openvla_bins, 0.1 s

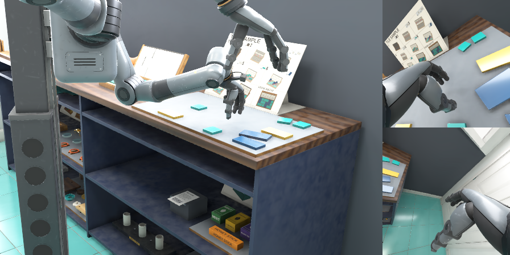R 141 -143 1022, -2 95 32, 98 -3 17, 96, tips 17 -13 122, 29 106 123, 6 107 125, -18 107 121. L 147 -54 1577, -4 94 33, -50 27 -82, 54, tips 17 -12 124, 27 -82 124, 6 -82 125, -13 -40 67. Base. Camera 528, 3 -94 -33

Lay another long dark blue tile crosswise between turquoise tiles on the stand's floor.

128 128 128 128 128 128 255 128 128 128 128 128 128 128 128 128 128 128 128 139 134 113 127 128 128 144 128 128 128 128 128 128 128 128 128 128 128 128 128 128 128
